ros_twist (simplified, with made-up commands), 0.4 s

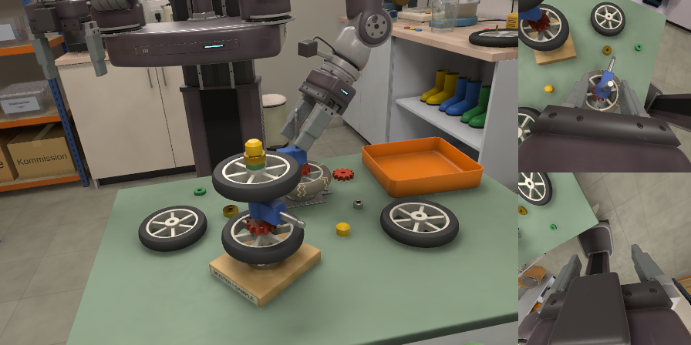R 349 -155 261, 0 0 -100, 0 -100 0, 94. L 392 264 126, 30 -58 -76, -89 -46 0, 54. Camera 1057 308 394, -88 -16 -45, -13 99 -9

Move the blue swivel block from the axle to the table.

right_twist: {linear: {x: -0.001, y: 0.000, z: 0.000}, angular: {x: 0.00, y: 0.00, z: 0.00}}
right_gripper: {position: 0.094}
left_twist: {linear: {x: 0.000, y: 0.000, z: -0.035}, angular: {x: 0.00, y: 0.00, z: 0.00}}
left_gripper: {position: 0.054}
